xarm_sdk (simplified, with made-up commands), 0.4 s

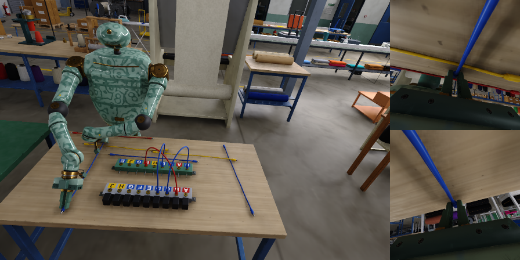R 688 -92 23, 69 -1 -72, 4 100 3, 11. L 202 -94 18, -68 1 -73, 0 -100 0, 11. Base. Camera 1257 424 870, -83 4 -56, -1 100 9
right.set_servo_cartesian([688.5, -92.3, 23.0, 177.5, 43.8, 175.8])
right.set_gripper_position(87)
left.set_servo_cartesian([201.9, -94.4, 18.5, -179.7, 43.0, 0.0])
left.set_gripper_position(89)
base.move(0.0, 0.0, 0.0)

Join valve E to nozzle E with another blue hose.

right.set_servo_cartesian([683.1, -89.8, 93.8, 163.6, 32.7, 153.5])
right.set_gripper_position(0)
left.set_servo_cartesian([210.3, -97.1, 68.7, -181.2, 33.2, -2.4])
left.set_gripper_position(0)
base.move(-0.1, 0.2, 0.0)
